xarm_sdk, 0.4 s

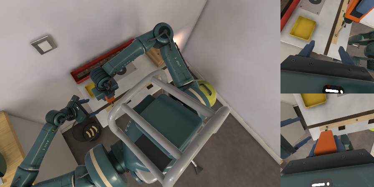R 328 45 177, 0 0 -100, -1 -100 0, 42. L 363 148 92, 8 -66 -74, -99 -12 0, 80. Base. Camera 43 95 884, 27 -25 -93, -60 -80 4
right.set_servo_cartesian([328.2, 45.1, 176.7, 179.9, -0.3, -0.7])
right.set_gripper_position(323)
left.set_servo_cartesian([363.4, 147.5, 92.4, 180.0, -42.0, -83.0])
left.set_gripper_position(616)
base.move(0.0, 0.0, 0.0)

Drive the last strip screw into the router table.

right.set_servo_cartesian([328.3, 45.3, 173.0, 180.0, -0.3, -0.7])
right.set_gripper_position(246)
left.set_servo_cartesian([363.1, 147.7, 92.3, 180.0, -42.0, -83.0])
base.move(-0.1, 0.1, 0.0)
